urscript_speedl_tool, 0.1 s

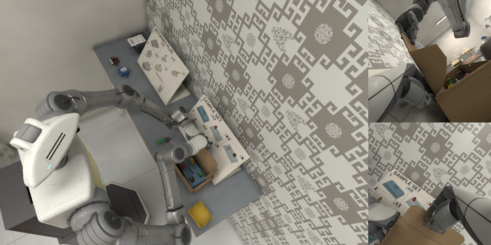R 184 1116 481, 34 91 23, 76 -42 50, 0, tips 17 39 134, 20 53 135, 7 47 70, -11 45 61. L 187 1302 525, 40 71 -59, -41 71 58, 0, tips 17 -43 134, 18 -56 136, 7 -47 74, -11 -45 65. Base. Camera 1386, 7 88 47, 100 -8 0

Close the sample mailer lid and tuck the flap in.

speedl(in_tool([0.001, -0.029, -0.009, -0.16, 0.01, -0.01]), a=5) # right
rq_move(255) # right
set_thumb([0.009, 0.007, -0.001]) # right
set_index([-0.007, 0.019, 0.007]) # right
set_middle([0.000, 0.010, -0.009]) # right
set_ring([0.000, 0.000, 0.000]) # right
speedl(in_tool([0.001, -0.003, 0.005, 0.00, 0.00, 0.00]), a=5) # left
rq_move(255) # left
set_thumb([0.000, 0.000, 0.000]) # left
set_index([0.000, 0.000, 0.000]) # left
set_middle([0.000, 0.000, 0.000]) # left
set_ring([0.000, 0.000, 0.000]) # left
set_base([0.000, 0.000, 0.00])
